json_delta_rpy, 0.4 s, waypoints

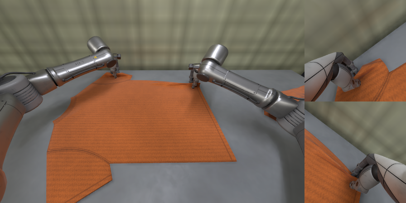R 727 -231 818, 0 0 -100, 100 0 0, 8, tips 16 35 135, 25 59 136, 6 61 135, -11 57 132. L 833 230 817, 0 0 -100, -100 0 0, 9, tips 16 -37 135, 24 -63 135, 6 -61 135, -11 -58 132. Base. Head 0 42. Camera 139 0 1222, 74 0 -67, 0 -100 0

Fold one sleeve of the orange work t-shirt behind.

{"right": {"position": {"x": -2.8, "y": -0.2, "z": -2.8}, "rotation": {"roll": 0.0, "pitch": 0.1, "yaw": 0.0}, "grip": 0.00, "thumb": {"thumb_x": 1.3, "thumb_y": 10.1, "thumb_z": 0.4}, "index": {"index_x": 0.1, "index_y": -7.3, "index_z": -0.7}, "middle": {"middle_x": 0.0, "middle_y": -8.7, "middle_z": 0.3}, "ring": {"ring_x": 0.0, "ring_y": -6.0, "ring_z": 0.0}}, "left": {"position": {"x": -2.3, "y": 0.2, "z": -3.0}, "grip": 0.01, "thumb": {"thumb_x": 1.3, "thumb_y": -8.2, "thumb_z": 0.2}, "index": {"index_x": 0.0, "index_y": 7.5, "index_z": 0.1}, "middle": {"middle_x": 0.0, "middle_y": 7.4, "middle_z": 0.1}, "ring": {"ring_x": 0.0, "ring_y": 6.0, "ring_z": 0.0}}, "base": {"forward": -0.1, "left": -0.7, "turn_left": 0.0}}
